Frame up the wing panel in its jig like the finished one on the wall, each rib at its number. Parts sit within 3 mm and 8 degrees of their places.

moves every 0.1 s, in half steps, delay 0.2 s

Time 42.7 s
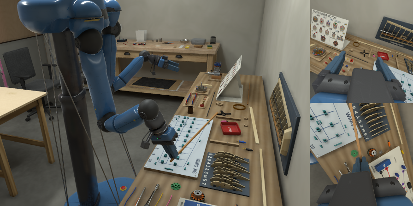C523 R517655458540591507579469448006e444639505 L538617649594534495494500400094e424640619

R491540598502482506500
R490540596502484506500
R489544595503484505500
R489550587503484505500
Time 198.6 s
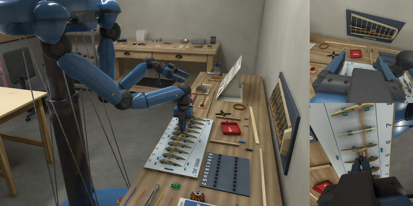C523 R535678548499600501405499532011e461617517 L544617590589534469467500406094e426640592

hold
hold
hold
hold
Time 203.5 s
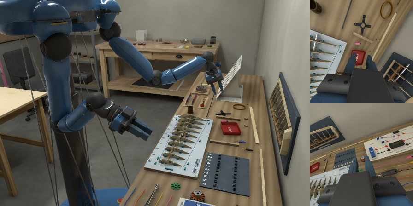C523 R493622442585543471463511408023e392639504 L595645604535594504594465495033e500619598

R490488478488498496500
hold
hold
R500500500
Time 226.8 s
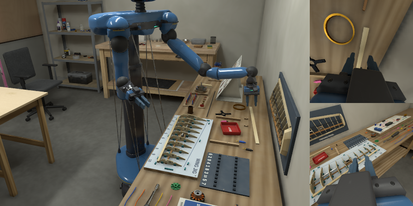C523 R487644556561534429424500435023e442666665 L660682636511599497596488474040e587631681

hold
hold
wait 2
L503516500500500500484
L506534500
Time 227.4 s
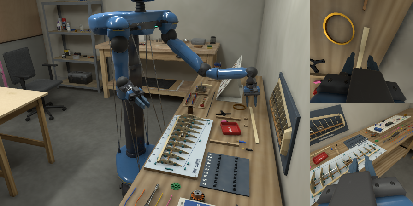C523 R487644556561534429424500435023e442666665 L660682635512599497596488474040e586631681

L506540500
L504538498
L504530498
L501520498
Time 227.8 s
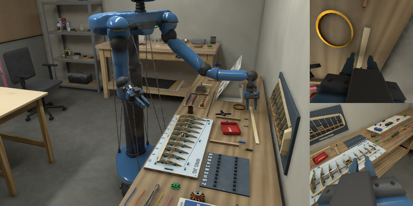C523 R487644556561534429424500435023e442666665 L661689635511599497596488474035e587630680

L500510500
hold
hold
L500500500500500500476
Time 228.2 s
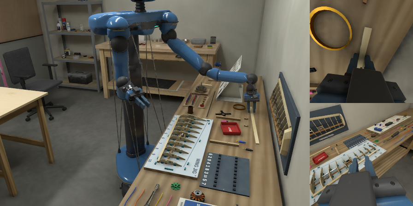C523 R487644556561534429424500435023e442666665 L661693635512599497596488474024e588629680

hold
hold
hold
hold
hold
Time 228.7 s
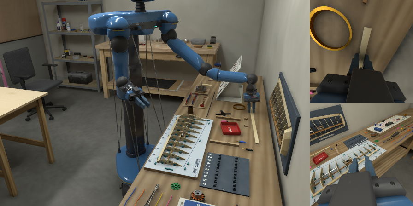C523 R487644556561534429424500435023e442666665 L661693635512599497596488474017e588629680

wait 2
L499478502
L497456500
L494440500
L484434497
L460444482
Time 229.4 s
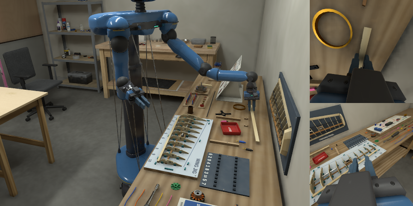C523 R487644556561534429424500435023e442666665 L661689635512599496596488474017e587630680

L438462465498502499500
L421478451500504497500
L413488444500504497500
L412494443498504499500
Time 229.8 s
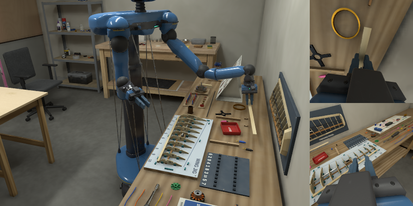C523 R487644556561534429424500435023e442666665 L653677631513599496596487474017e582634679

L411498445497506497500
L412498443497506497500
L413498444498504499500
L413498444498504499500
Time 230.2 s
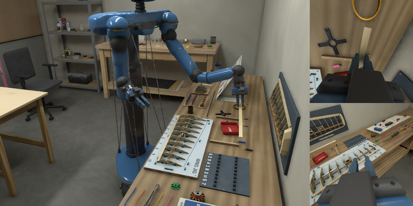C523 R487644556561534429424500435023e442666665 L631675617515599494594483470017e568642674

L412498443498504496500
L411496445498504496500
L412496446498504499500
L413494444498506499500
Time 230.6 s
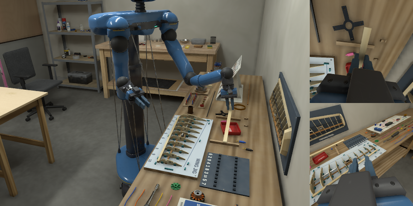C523 R487644556561534429424500435023e442666665 L614674605517598492593481468017e560644671

L412494443498506496500
L412496443498504496500
L413500444500504497500
L415508446500504497500
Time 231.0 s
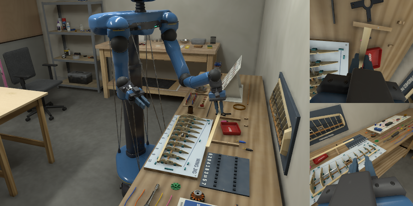C523 R487644556561534429424500435023e442666665 L592673591520598491591478464017e549644664

L422516449500504497500
L446530464
L473544482498502499500
L491544495
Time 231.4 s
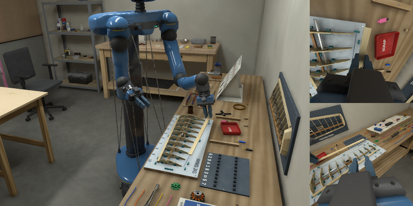C523 R487644556561534429424500435023e442666665 L576675580522597491589476462017e542642659

L498534499
L502518501
hold
L500500500
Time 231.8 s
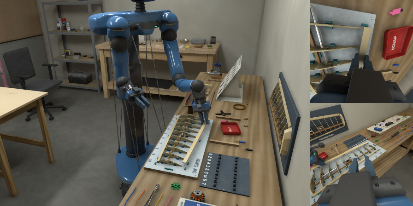C523 R487644556561534429424500435023e442666665 L572685578523597490589475461017e540643660

hold
L500498500
hold
hold
hold
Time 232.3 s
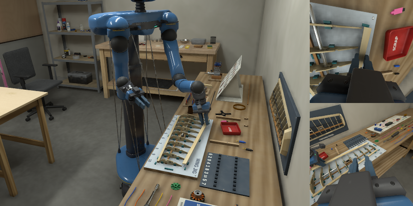C523 R487644556561534429424500435023e442666665 L572685578523597490589475461017e540643660

L500508500
L500514500
L500514500
L500508500
L499504502
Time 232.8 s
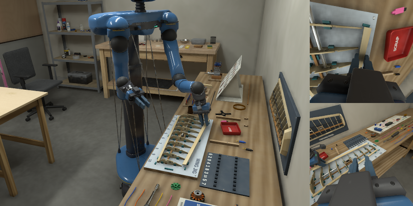C523 R487644556561534429424500435023e442666665 L572687578523597490589475461017e540643660

L496500502
L496500502
L496500502502502501500
L499502502505502510500
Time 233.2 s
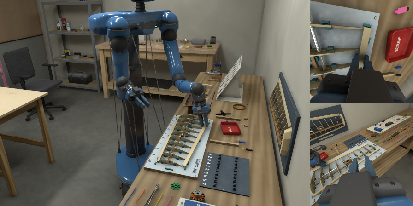C523 R487644556561534429424500435023e442666665 L572688578523597490589475461017e540643661

L500502500507500516500
L500502500507500516500
L500504500507500514500
L501504498
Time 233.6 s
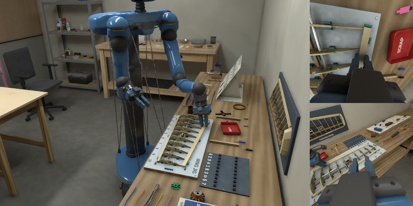C523 R487644556561534429424500435023e442666665 L572688578516598493590482460017e542641659

hold
L502500501
hold
L500500500
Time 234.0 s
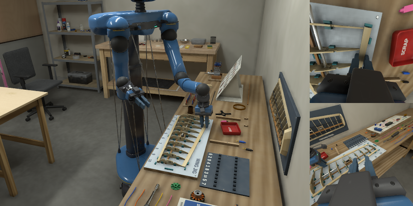C523 R487644556561534429424500435023e442666665 L572689578510599496591489460017e544639657

hold
hold
hold
L499500502500500500510
L499500502500500500507
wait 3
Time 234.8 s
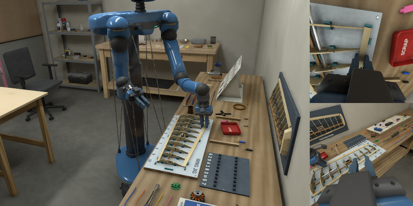C523 R487644556561534429424500435023e442666665 L572689578510599495591489460017e544639657

hold
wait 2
R509506492511504493500 L500478500
R517516483526508485500 L499454502
R525524474538514480500 L499440507498504499500
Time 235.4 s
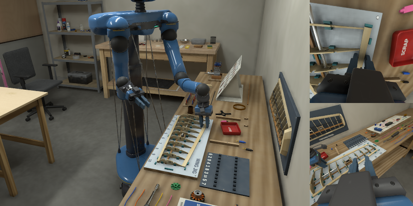C523 R488644556561534429424501435023e442666665 L572689578510599496591489460024e544639657

R532528469548518475500 L503438518495512496500
R534530469551522475500 L517450538489528488500
R534532469552524476500 L532466559483542480500
R534530469552526476500 L540474574482550474500
